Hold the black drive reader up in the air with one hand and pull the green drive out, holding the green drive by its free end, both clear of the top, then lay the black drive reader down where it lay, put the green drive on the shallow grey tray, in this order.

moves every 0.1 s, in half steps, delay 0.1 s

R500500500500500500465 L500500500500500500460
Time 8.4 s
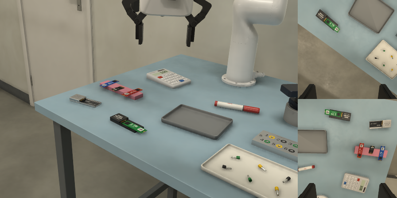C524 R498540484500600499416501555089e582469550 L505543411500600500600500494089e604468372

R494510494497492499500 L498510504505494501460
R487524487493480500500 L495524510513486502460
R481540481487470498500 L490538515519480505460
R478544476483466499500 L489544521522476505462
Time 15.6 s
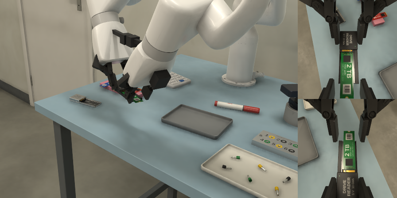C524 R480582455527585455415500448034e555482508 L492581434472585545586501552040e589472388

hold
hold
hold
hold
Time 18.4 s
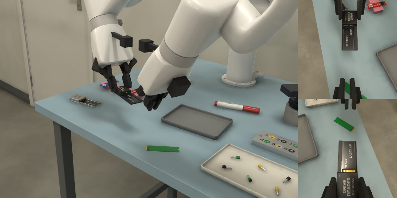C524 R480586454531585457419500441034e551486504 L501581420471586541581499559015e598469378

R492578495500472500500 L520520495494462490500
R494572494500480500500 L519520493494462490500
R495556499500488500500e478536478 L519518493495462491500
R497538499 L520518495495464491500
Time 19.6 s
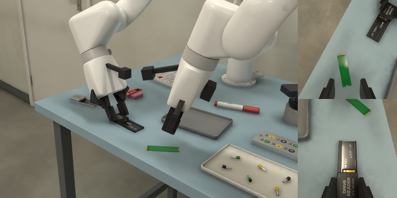C524 R478605453539585464431500427034e542497498 L513592417471596506517498599040e598469379

L510510497497478495500
L504504500
hold
hold
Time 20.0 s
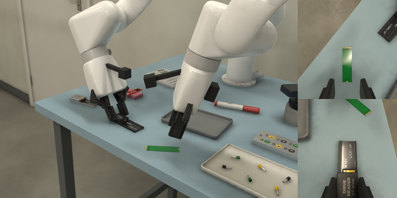C524 R478605453539585464431500427034e542497498 L515594416474596501504500600040e598469379

R500500500500500500522
hold
hold
hold
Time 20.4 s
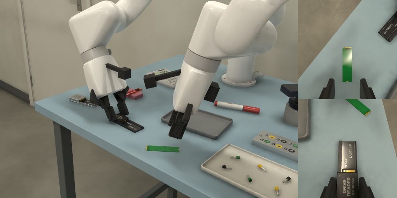C524 R478605453539585464431500427043e542497498 L515594416474597501504500600040e598469379

hold
hold
R498492501 L498506501
R492470507 L491528501
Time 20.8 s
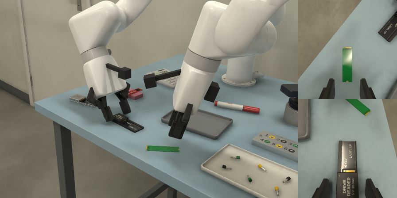C524 R478605453539585464431500427056e542497498 L515594416474596501504500600040e597469380

R483444515 L484546500
R474428523 L483550499501500497500
R473428525 L487538501
R472432527 L493528500
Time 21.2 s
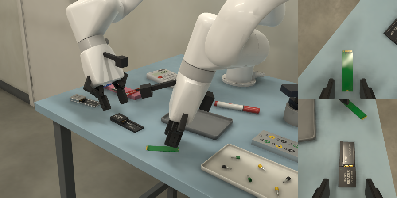C524 R474592457538585464431500427056e543493502 L512603416475597501504500600040e587471383

R472442524 L496520500
R484468517
hold
hold
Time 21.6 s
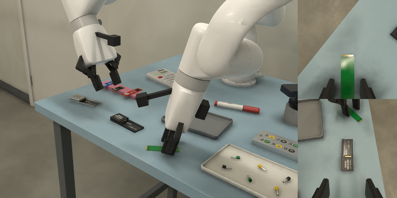C524 R470584460538585464431500427056e543491505 L511605416475597502505500600040e584472385

hold
L502500499500500500460
hold
L500500500
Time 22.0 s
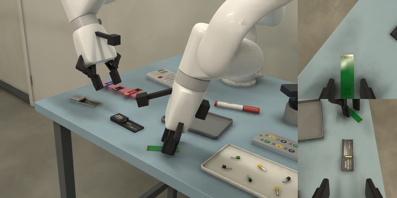C524 R470585460539585464431500427056e542491505 L511605416475597502505500600040e584472384

hold
hold
hold
hold
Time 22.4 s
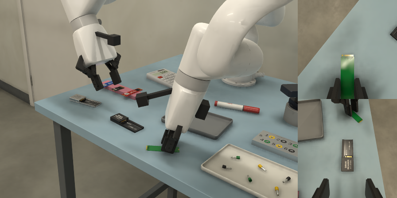C524 R470585460539585464431500427056e542491505 L511605416475597502505500600021e584472384

hold
hold
L503480505
L509454511
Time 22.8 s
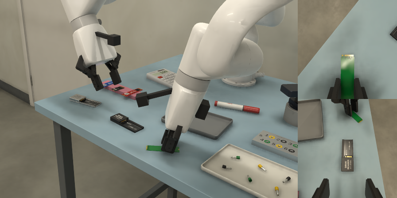C524 R470585460539585464431500427056e542491505 L512605416475597501504500600021e585472384

L521438531501504502500
L542448554500506500500
L558466577498510501500
L560480588498510501500
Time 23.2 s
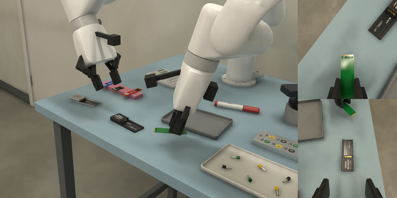C524 R470585460539585464431500427056e542491505 L518594426474596503508499600020e597469381

L567494591499510498500
L565496592500510500500
L563496588500510500500
L555498576500508500500
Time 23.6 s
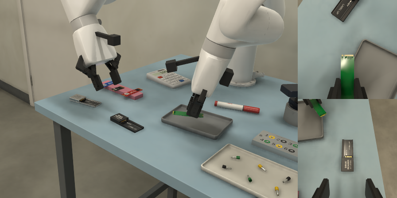C524 R470585460539585464431500427056e542491505 L531593444474596504515500599020e599469383

L537500550502506499500
L517500525
hold
hold
